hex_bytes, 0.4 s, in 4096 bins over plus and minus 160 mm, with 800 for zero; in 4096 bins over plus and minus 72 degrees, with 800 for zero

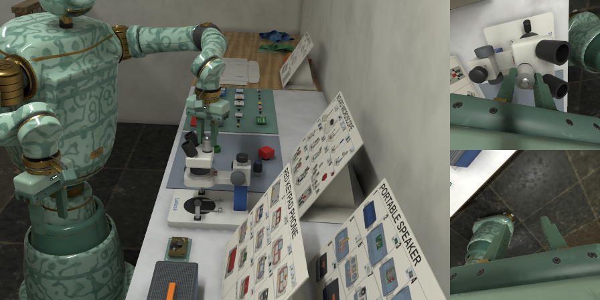R -337 588 844, 0 100 0, -45 0 -89, 53. L -31 592 1253, 0 100 -1, -89 1 46, 29. Base. Camera 826, 1 44 90, 100 -3 0

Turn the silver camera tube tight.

80080080080080080083B8047FD8007F9802D74CD2800800800
